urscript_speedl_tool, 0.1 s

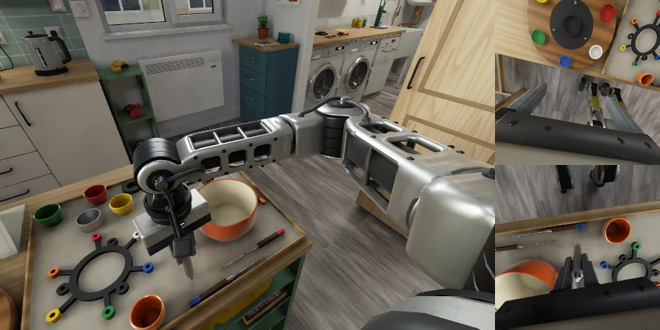R -121 401 250, 0 100 0, -78 0 -63, 17. L -436 219 -33, 0 100 0, 82 0 57, 110. Base. Head -34 37. Camera 506, 0 61 80, 100 0 0

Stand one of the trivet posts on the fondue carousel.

speedl(in_tool([0.001, 0.001, -0.130, 0.00, 0.00, 0.00]), a=5) # right
rq_move(252) # right
speedl(in_tool([0.000, 0.000, 0.000, 0.00, 0.00, 0.00]), a=5) # left
rq_move(0) # left
set_base([0.000, 0.000, 0.00])
set_head([0.00, 0.00])
